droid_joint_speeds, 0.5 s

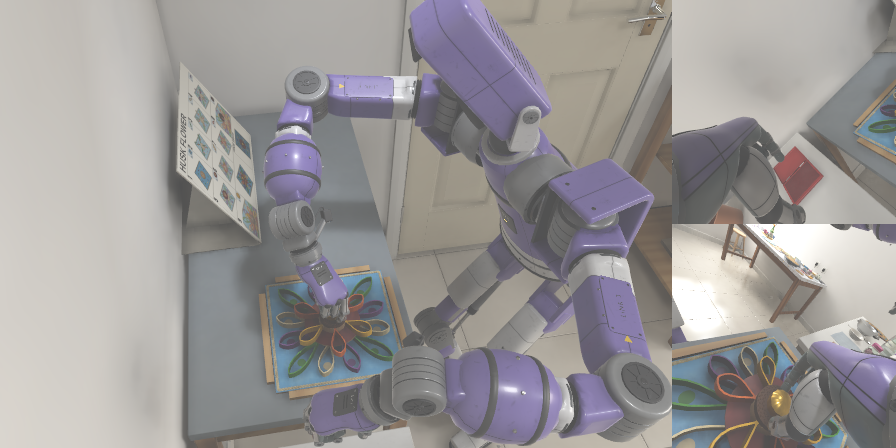R joints 124 35 -112 101 -59 44 126, 449 -17 67, 0 0 -100, -21 98 0, 20, tips 14 23 125, 16 71 126, 7 45 64, -10 42 57. L joints 117 64 -76 94 90 -66 0, 578 283 221, 0 1 -100, -87 50 0, 41, tips 15 -8 124, 15 -85 125, 6 -43 74, -10 -41 66. Torso joints 389. Base. Camera 742 635 1106, -29 -61 -74, -90 43 -1

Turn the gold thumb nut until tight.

[-0.16, -0.25, 0.21, -0.45, 0.23, 0.74, -0.97, 0.84, 0.002, 0.011, 0.000, -0.003, -0.011, 0.000, -0.002, -0.003, 0.022, 0.000, -0.005, 0.019, 0.00, 0.00, 0.00, 0.00, 0.00, 0.00, 0.00, 0.58, 0.000, 0.000, 0.000, 0.000, 0.000, 0.000, 0.000, 0.000, 0.000, 0.000, 0.000, 0.000, 0.000, 0.000, 0.000, 0.000]
